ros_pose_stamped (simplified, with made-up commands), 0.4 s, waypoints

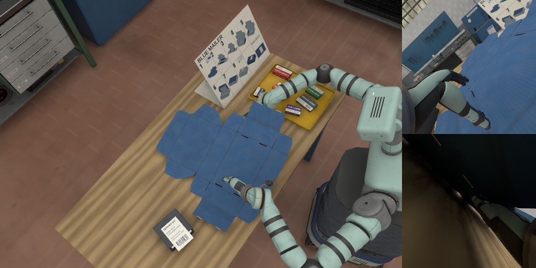R 704 -52 -10, 33 42 -85, 52 67 53, 25, tips 47 87 62, 22 121 81, 4 128 86. L 626 241 76, 19 -19 -96, -94 24 -23, 81, tips 13 10 103, 18 -89 104, 3 -90 105. Base. Camera 462 708 1423, 25 -42 -87, -93 -34 -10
right_pose: {position: {x: 0.7039, y: -0.0521, z: -0.0098}, orientation: {x: 0.311, y: 0.909, z: 0.262, w: 0.090}}
right_gripper: {position: 0.0248}
right_thumb: {thumb_x: 0.0470, thumb_y: 0.0871, thumb_z: 0.0624}
right_index: {index_x: 0.0222, index_y: 0.1207, index_z: 0.0810}
right_middle: {middle_x: 0.0037, middle_y: 0.1283, middle_z: 0.0862}
left_pose: {position: {x: 0.6258, y: 0.2414, z: 0.0764}, orientation: {x: -0.600, y: 0.788, z: -0.135, w: 0.018}}
left_gripper: {position: 0.0806}
left_thumb: {thumb_x: 0.0128, thumb_y: 0.0101, thumb_z: 0.1034}
left_index: {index_x: 0.0176, index_y: -0.0893, index_z: 0.1041}
left_middle: {middle_x: 0.0033, middle_y: -0.0900, middle_z: 0.1055}
base: {forward: 0.0000, left: 0.0000, turn_left: 0.000}

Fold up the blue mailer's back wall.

right_pose: {position: {x: 0.7038, y: -0.0523, z: -0.0098}, orientation: {x: 0.310, y: 0.910, z: 0.261, w: 0.090}}
right_gripper: {position: 0.0255}
right_thumb: {thumb_x: 0.0472, thumb_y: 0.0870, thumb_z: 0.0624}
right_index: {index_x: 0.0222, index_y: 0.1208, index_z: 0.0809}
right_middle: {middle_x: 0.0040, middle_y: 0.1294, middle_z: 0.0852}
left_pose: {position: {x: 0.5675, y: 0.1760, z: 0.0918}, orientation: {x: -0.554, y: 0.798, z: -0.208, w: 0.113}}
left_gripper: {position: 0.0800}
left_thumb: {thumb_x: 0.0126, thumb_y: 0.0101, thumb_z: 0.1029}
left_index: {index_x: 0.0175, index_y: -0.0889, index_z: 0.1041}
left_middle: {middle_x: 0.0033, middle_y: -0.0898, middle_z: 0.1051}
